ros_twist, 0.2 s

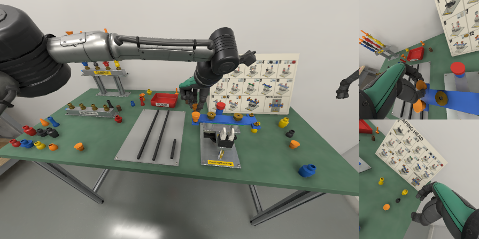R 527 -457 216, -1 0 -100, 99 17 -1, 40, tips 15 19 124, 23 74 126, 7 75 125, -10 41 66, -21 39 60. L 528 1 160, 0 0 -100, -86 -51 0, 17, tips 15 -30 124, 24 -62 126, 6 -61 125, -10 -42 57, -21 -42 52. Base. Head 7 31. Camera 164 11 409, 75 10 -65, 12 -99 -2

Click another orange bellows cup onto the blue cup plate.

right_twist: {linear: {x: 0.000, y: 0.000, z: 0.000}, angular: {x: 0.00, y: 0.00, z: 0.00}}
right_gripper: {position: 0.040}
right_thumb: {thumb_x: 0.000, thumb_y: 0.000, thumb_z: 0.000}
right_index: {index_x: 0.000, index_y: 0.000, index_z: 0.000}
right_middle: {middle_x: 0.000, middle_y: 0.000, middle_z: 0.000}
right_ring: {ring_x: 0.000, ring_y: 0.000, ring_z: 0.000}
right_little: {little_x: 0.000, little_y: 0.000, little_z: 0.000}
left_twist: {linear: {x: 0.000, y: -0.002, z: -0.012}, angular: {x: 0.00, y: 0.00, z: 0.00}}
left_gripper: {position: 0.001}
left_thumb: {thumb_x: 0.003, thumb_y: -0.014, thumb_z: -0.009}
left_index: {index_x: -0.001, index_y: 0.013, index_z: -0.005}
left_middle: {middle_x: -0.002, middle_y: 0.006, middle_z: -0.003}
left_ring: {ring_x: 0.001, ring_y: -0.006, ring_z: -0.004}
left_little: {little_x: 0.000, little_y: 0.000, little_z: 0.000}
cmd_vel: {linear: {x: 0.000, y: 0.000}, angular: {z: 0.00}}
head: {pan: 0.00, tilt: 0.00}
